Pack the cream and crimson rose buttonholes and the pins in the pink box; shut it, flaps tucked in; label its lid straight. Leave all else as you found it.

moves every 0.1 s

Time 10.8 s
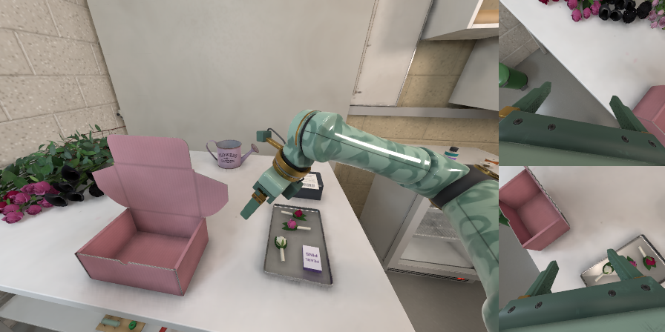C527 R503573339458587528557500582092e594549319 L342573305479586546591500541110e368558217 E476527

Re489527505
Re487527505
Re486527504
Re484527503
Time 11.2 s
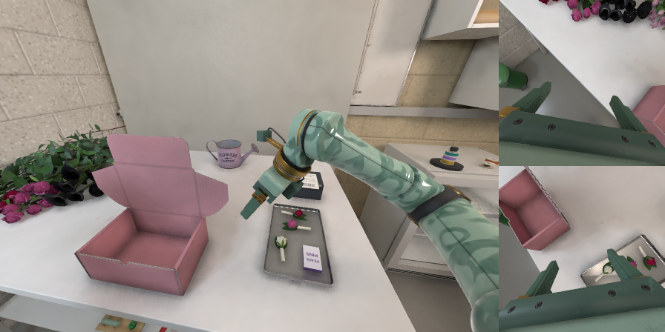C527 R503573339458587528556501583092e589560321 L342573305479587546591500541110e368557217 E476527

R500499500e483527502
Re483524502
R500500500
hold
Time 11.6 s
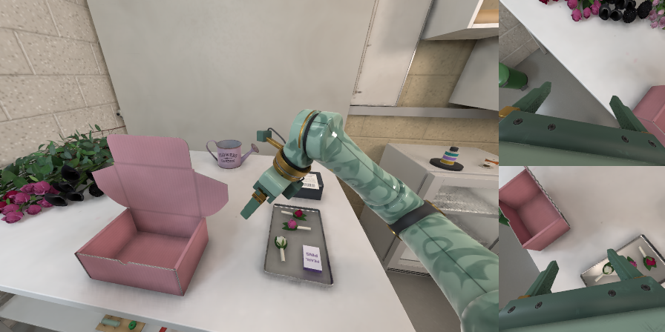C527 R503573339458587528556501583092e583570321 L342573305479587546591500541110e368558217 E476527

hold
hold
hold
R511506497500497498500
R523513494499494497500
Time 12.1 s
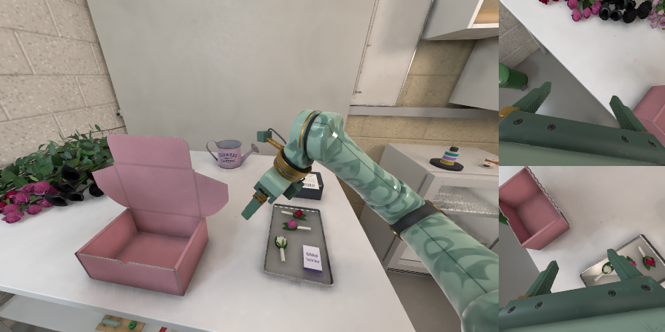C527 R503573339459587528556500583092e585570320 L342573305479587546591500541110e368558217 E476527

R534519491498491495500e530512481
R541524490498489494500
R546527489497487493500
R549528488497487492500
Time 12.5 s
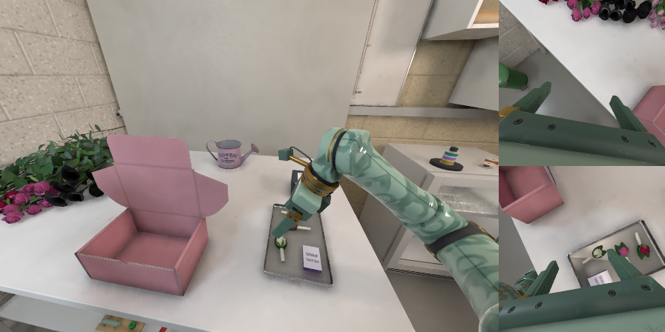C527 R521584335462591518541499591092e600575310 L342573305479587546591500541110e368558217 E476527

R547527489497488492500e538501465
R541524490497489493500e529501469
R531518492498491495500
R521512494498494496500
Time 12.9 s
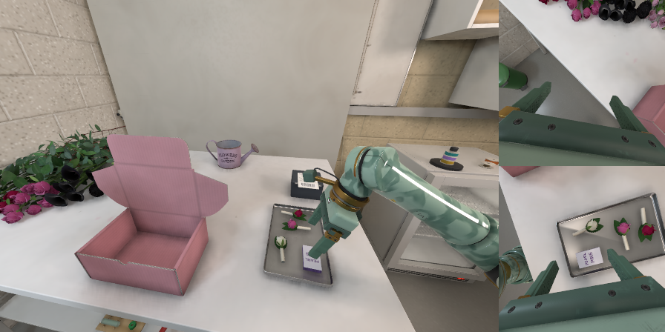C527 R538594331468594509526499597092e613575296 L342573305479587546591500541110e368558217 E476527

R511506497
R504502499
hold
hold
